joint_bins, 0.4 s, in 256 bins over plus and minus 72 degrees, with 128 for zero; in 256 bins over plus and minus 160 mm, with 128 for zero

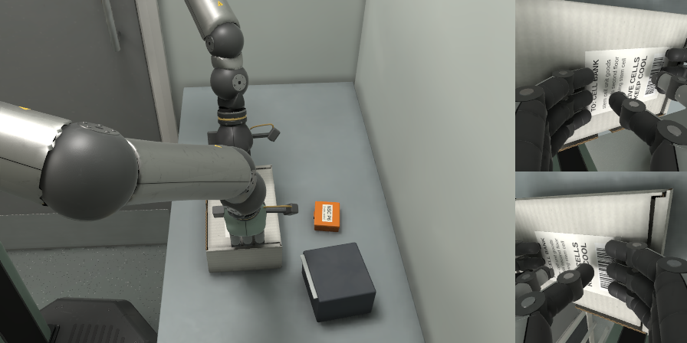R joints 79 13 -126 74 -27 12 -120, 535 29 95, -3 45 -89, 12 -89 -45, 11, tips 0 -16 145, 23 13 146, 0 13 146, -23 13 146. L joints 77 38 -121 91 -28 3 -124, 510 120 97, 7 -44 -89, 9 -89 45, 15, tips 0 17 145, 23 -15 147, 0 -16 147, -23 -16 147. Torso joints 900. Base. Camera 606 -665 932, -5 71 -70, 100 5 -2

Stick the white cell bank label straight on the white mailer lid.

127 127 129 127 129 128 128 30 128 128 128 128 129 129 128 129 129 128 129 129 132 134 123 128 128 131 124 41 128 128 128 128 129 127 128 128 128 128 129 127 128 128 128 128
